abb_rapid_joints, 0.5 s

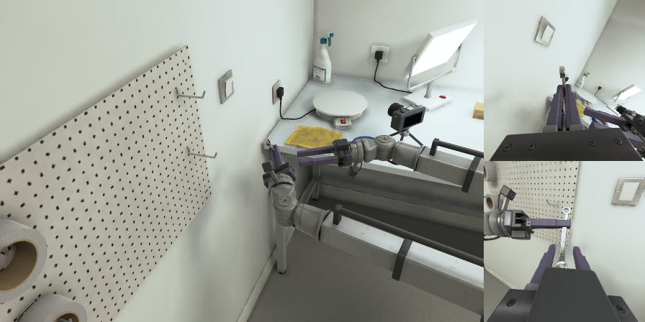R joints 7 59 103 83 -39 -85, 810 -114 1097, 85 53 -7, 53 -85 0, 36. L joints -4 146 150 95 -52 116, 879 -71 1132, 56 -82 7, -74 -46 49, 4. Torso joints 626. Camera 438 744 1765, 46 -67 -58, -85 -52 -7
T_ROB_R: MoveAbsJ [7.1,58.8,103.2,83.4,-39.4,-85.0], vmax, fine, tool0;
T_ROB_R: g_MoveTo 36.0;
T_ROB_L: MoveAbsJ [-3.7,146.2,150.1,95.5,-52.2,116.2], vmax, fine, tool0;
T_ROB_L: g_MoveTo 3.5;
Set_torso [625.7];

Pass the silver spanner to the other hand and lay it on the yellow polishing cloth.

T_ROB_R: MoveAbsJ [6.3,63.9,108.1,83.3,-38.6,-84.9], vmax, fine, tool0;
T_ROB_L: MoveAbsJ [-3.8,146.4,150.2,95.3,-52.1,116.4], vmax, fine, tool0;
T_ROB_L: g_MoveTo 0.0;
